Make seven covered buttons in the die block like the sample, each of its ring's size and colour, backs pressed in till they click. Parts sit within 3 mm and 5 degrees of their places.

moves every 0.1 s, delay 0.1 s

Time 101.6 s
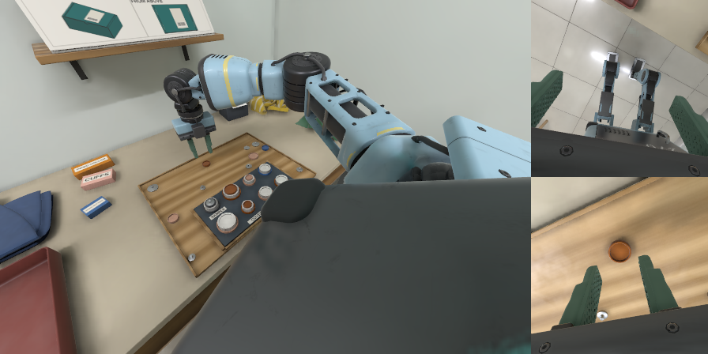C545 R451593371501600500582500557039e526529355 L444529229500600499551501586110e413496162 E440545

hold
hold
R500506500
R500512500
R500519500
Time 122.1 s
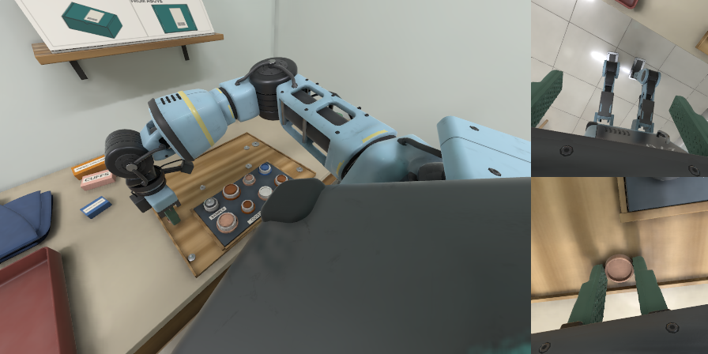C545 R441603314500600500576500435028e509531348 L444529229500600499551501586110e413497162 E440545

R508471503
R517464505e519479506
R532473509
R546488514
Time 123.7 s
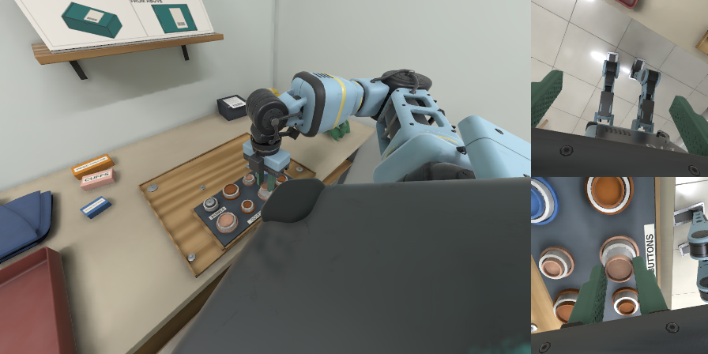C545 R505592334500600500576500435028e579537353 L444529229500600499551501586110e413497162 E440545

hold
hold
R500504500
R499508500
R499509499
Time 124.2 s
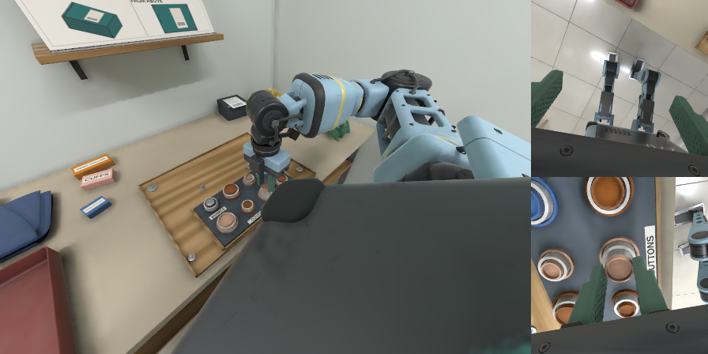C545 R505593334500600500576500435028e579537353 L444529229500600499551501586110e413497162 E440545

R500508500
R500506500
R500504500
hold
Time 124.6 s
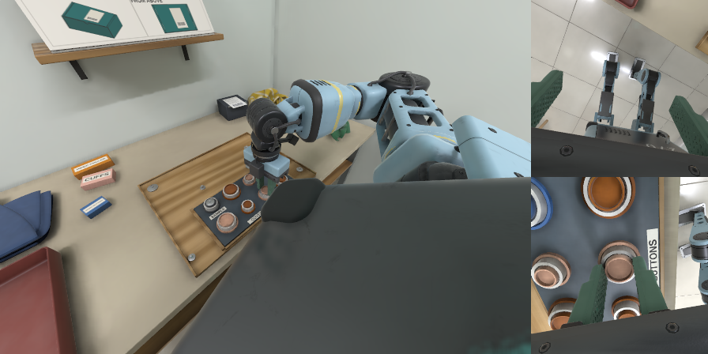C545 R504597334500600500576499435028e579537353 L444529229500600499551501586110e413497162 E440545

R500500500500500501509
hold
hold
hold
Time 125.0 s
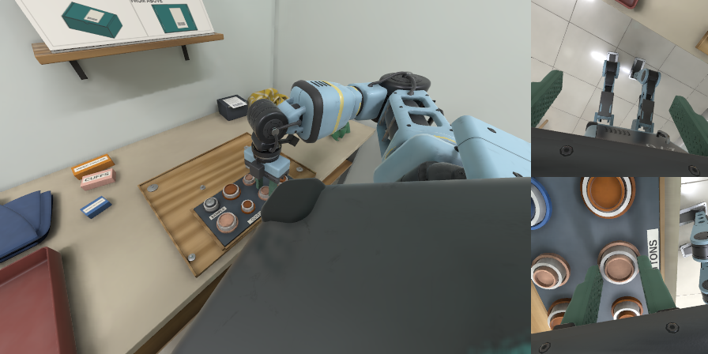C545 R504597334500600500576500435037e579538353 L444529229500600499551501586110e413497162 E440545

R500499500
R500494500
R502487502
R511481511
R521480521
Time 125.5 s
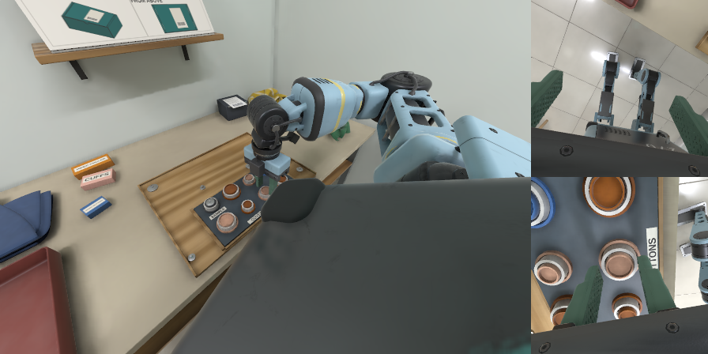C545 R505594334500600500576500435037e580537353 L444529229500600499551501586110e413497162 E440545

R530487530
R535496535500500499479e535516479
R538500537e533519478
R537501537501500500500e529517478
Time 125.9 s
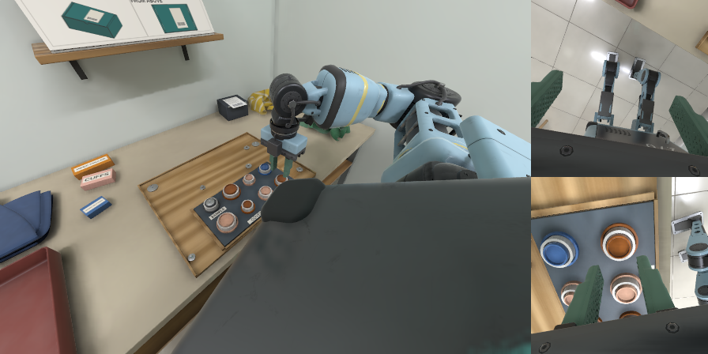C545 R517588346500600499576500435029e594542346 L444529229500600499551501586110e413497162 E440545

R535503536e524513480
R531506531e518507484
R520510521e512498490
R509511511
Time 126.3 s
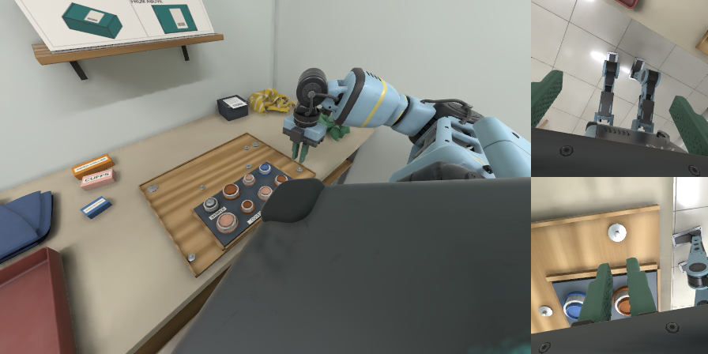C545 R532590362500600500576500435016e605548337 L444529229500600499551501586110e413497162 E440545

R503507504
hold
hold
hold
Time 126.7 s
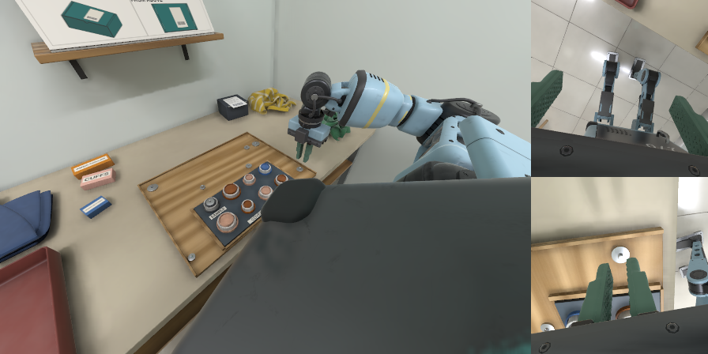C545 R535592364500600500576500435016e606547336 L444529229500600499551501586110e413496162 E440545

R500506500
R500512500
R500518500
R500521500
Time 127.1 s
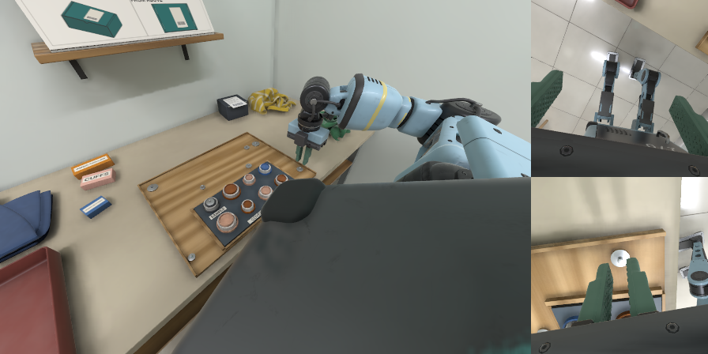C545 R535596364500600500576500435016e607546335 L444529229500600499551501586110e413496162 E440545

R500517500
R500510500
R499504500
hold
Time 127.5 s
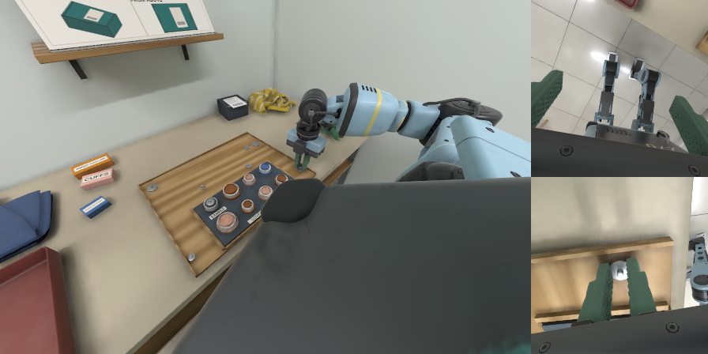C545 R535602364500600500576500435016e607546335 L444529229500600499551501586110e413496162 E440545

R500500500
R500500500500500500484
hold
R500500500
hold
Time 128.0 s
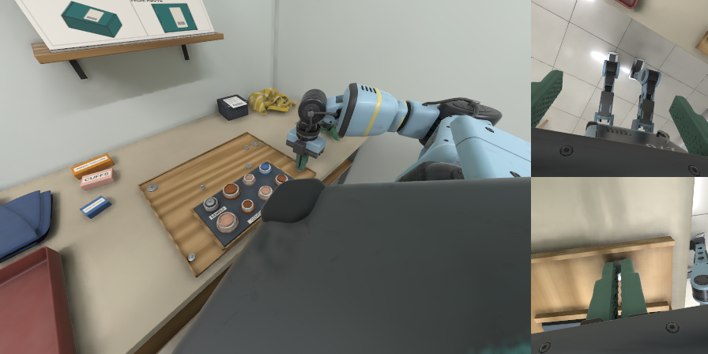C545 R535602364500600500576500435005e607546335 L444529229500600499551501586110e413496162 E440545

R500499500
R500494500
R500487499e499503500
R497475496e497503502
R492467491e493500506
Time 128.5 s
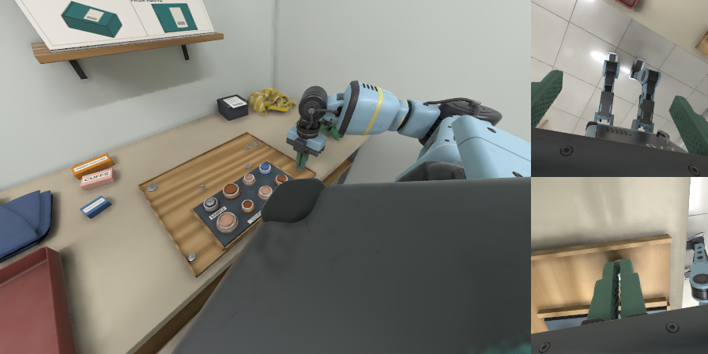C545 R535600364500600500576500435005e607547335 L444529229500600499551501586110e413496162 E440545

R481473481
R472485471
R469495468
R471502471499500500500
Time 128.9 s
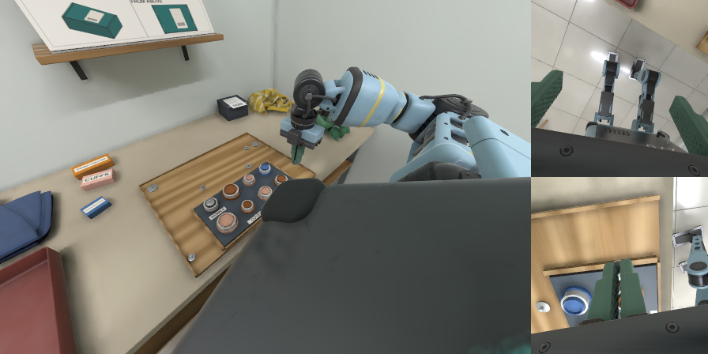C545 R527589356500600501576500435005e602545340 L444529229500600499551501586110e413497162 E440545

R480506479
R489508489
R495505495
hold
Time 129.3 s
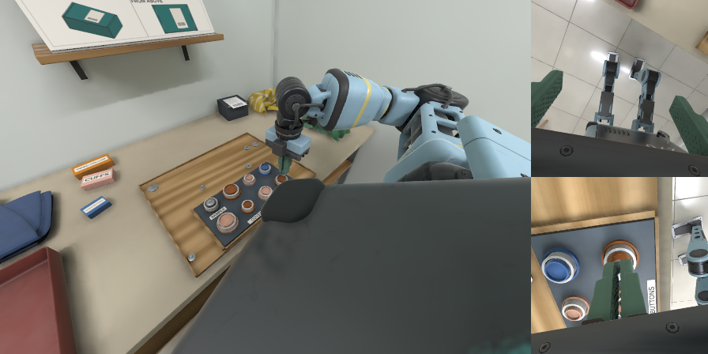C545 R518591347500600500576500435005e595542345 L444529229500600499551501586110e413497162 E440545

hold
hold
hold
R500504501
R500508501
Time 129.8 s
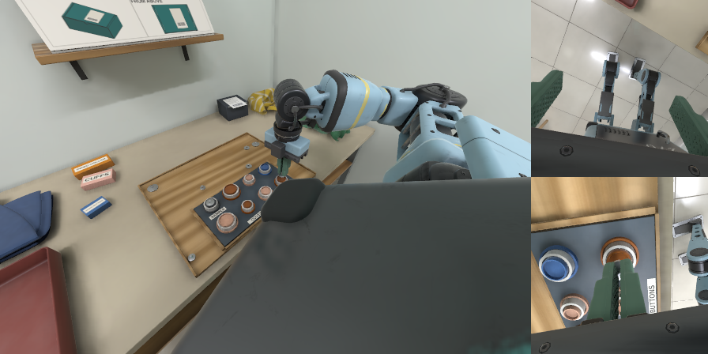C545 R518591346500600500576500435005e595542345 L444529229500600499551501586110e413497162 E440545

R500508501
R500507501
R500506500
R500504500
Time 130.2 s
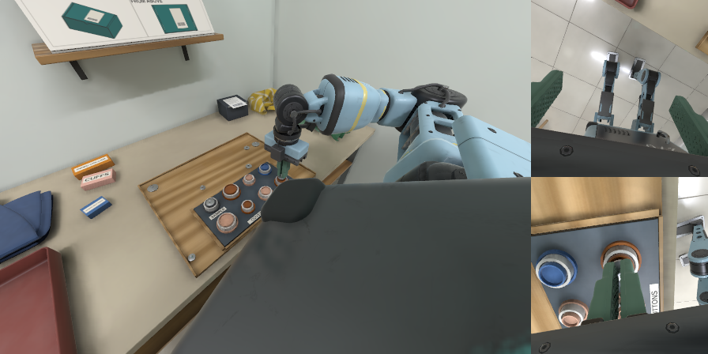C545 R517594347500600500576500435005e595542345 L444529229500600499551501586110e413497162 E440545

R500506500
R500510500
R500514500
R500517500
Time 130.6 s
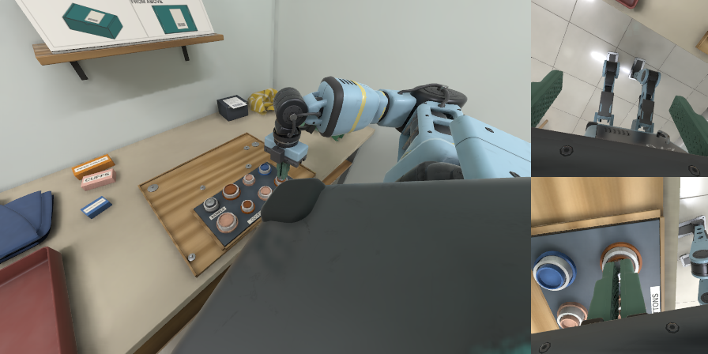C545 R517596347500600500576501435005e595542346 L444529229500600499551500586110e413497162 E440545

R500517500
R500516500
R500511500
R501505500
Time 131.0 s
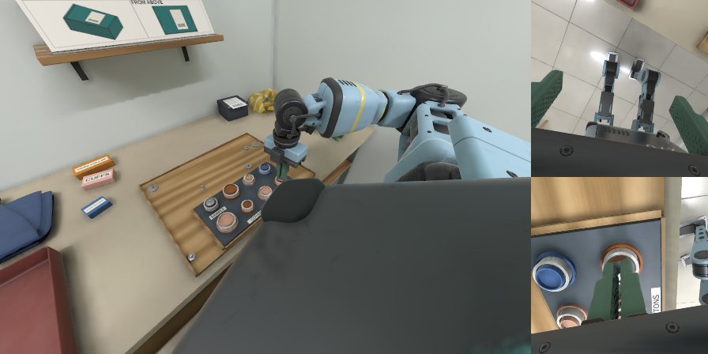C545 R517596348500600501576501435005e595542346 L444529229500600499551500586110e413497162 E440545

R501500500
R501495500
R500493500
R500493500
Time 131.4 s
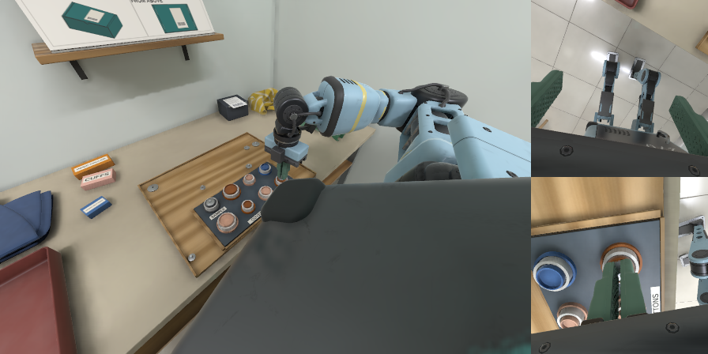C545 R518595347500600500576500435005e595542345 L444529229500600499551501586110e413497162 E440545

hold
hold
hold
R500503500
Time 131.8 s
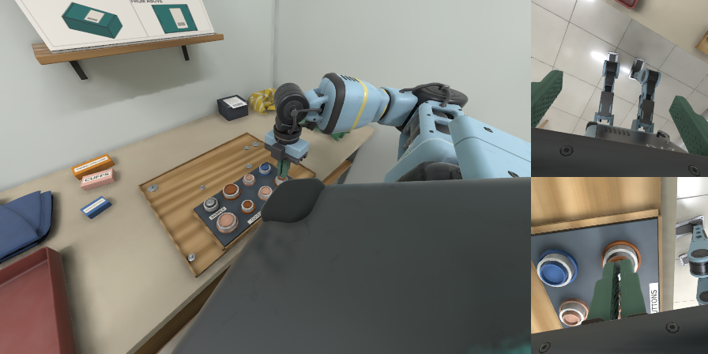C545 R518593347500600500576500435005e595541345 L444529229500600499551501586110e413497162 E440545

R500507500
R500507500
R500504500
hold
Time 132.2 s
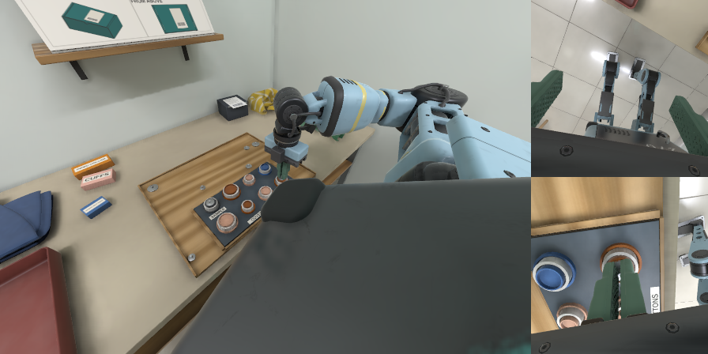C545 R518596347500600500576500435005e595541345 L444529229500600499551501586110e413497162 E440545

R499500500500500500510
hold
R500501500
Re501504498
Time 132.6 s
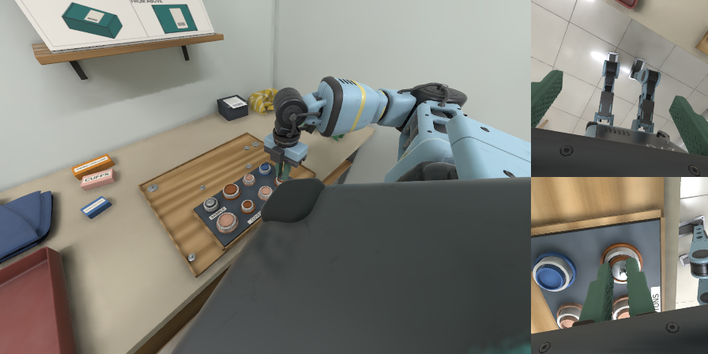C545 R517596347500600500576500435015e595541345 L444529229500600499551501586110e413497162 E440545

R500499500
R500493500
R499487503
R490484516
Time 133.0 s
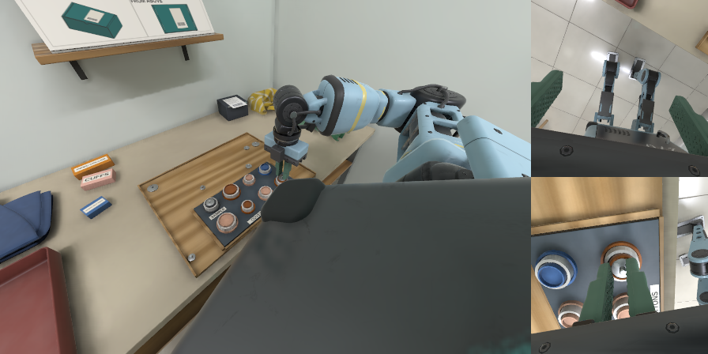C545 R517594347500600500576500435015e595542345 L444529229500600499551501586110e413497162 E440545

R481485530
R474491540
R471498544
R471500546
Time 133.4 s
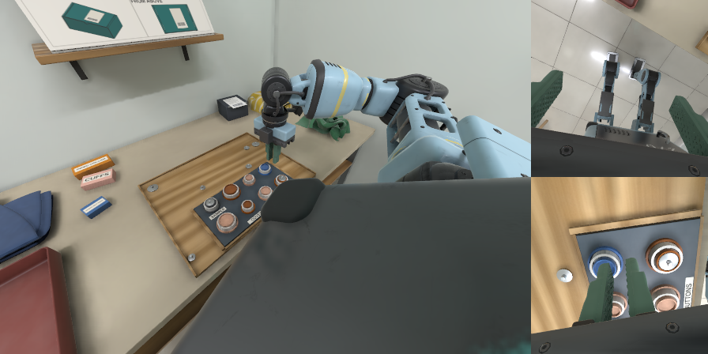C545 R509589361500600499576499435015e587539350 L444529229500600499551501586110e413497162 E440545

R471500547
R470500547e463489511 Le500500499
R470500547501500501500e460489510
R472502544e460493508
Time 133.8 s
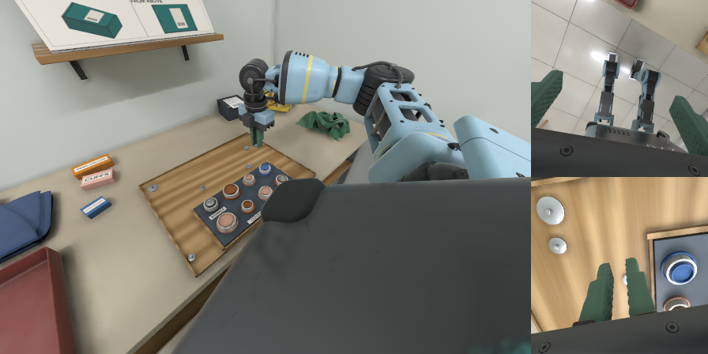C545 R496589382501600499576499435015e571534356 L444529229500600499551501586110e413496162 E440545

R476506539e462495505
R483510527
R492511513
R498508505
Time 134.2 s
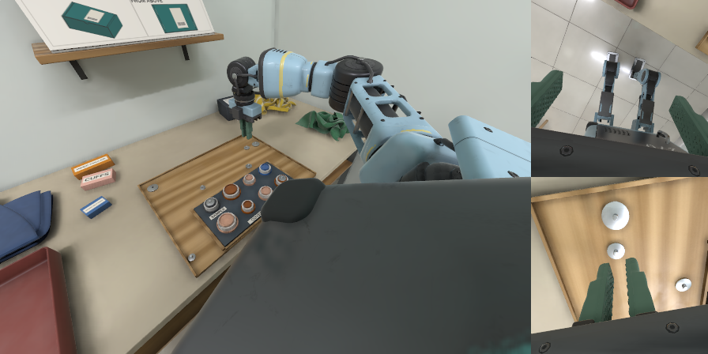C545 R487592396500600500576500435015e555532358 L444529229500600499551501586110e414496162 E440545

R500503502
hold
hold
R500506499
R500513499
